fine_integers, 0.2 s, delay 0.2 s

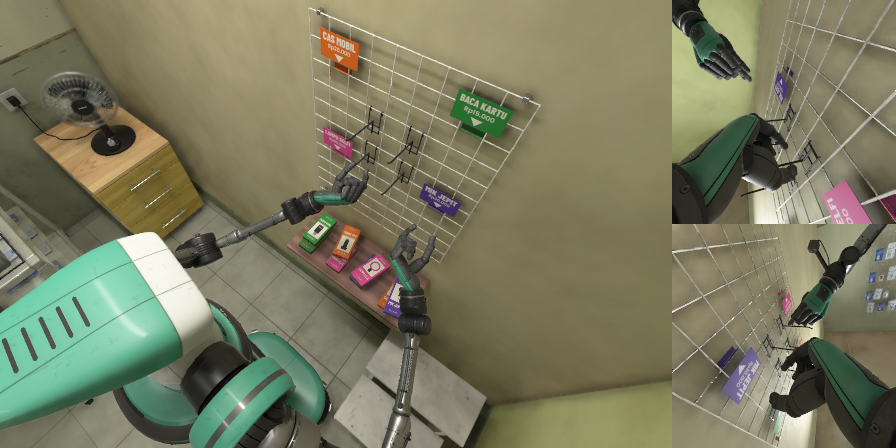R 555 -235 413, 78 4 62, -5 100 0, 23, tips 15 21 125, 15 73 126, 6 44 74, -10 40 66, -21 39 60. L 593 0 444, 78 4 62, -4 100 0, 14, tips 15 -26 125, 15 -68 126, 6 -43 74, -10 -40 66, -21 -39 60. Base. Camera 101 -342 1131, 40 34 -85, 66 -75 1
55531,-23526,41257,-246,9036,470,2277,1538,2052,12458,1536,7306,12561,607,4354,7437,-1003,4020,6628,-2097,3873,5993,59287,19,44351,-215,8994,396,1447,1547,-2598,12457,1547,-6774,12568,611,-4317,7443,-984,-4040,6607,-2088,-3881,5962,0,0,0

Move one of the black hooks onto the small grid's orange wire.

55549,-23516,41252,-246,9036,472,2248,1523,2094,12461,1524,7324,12562,602,4337,7493,-1012,4027,6547,-2067,3870,6002,60839,192,46639,-161,8977,549,0,1551,-3387,12259,1601,-5906,12375,609,-4319,7349,-986,-4041,6512,-2068,-3932,5862,-1,-3,0
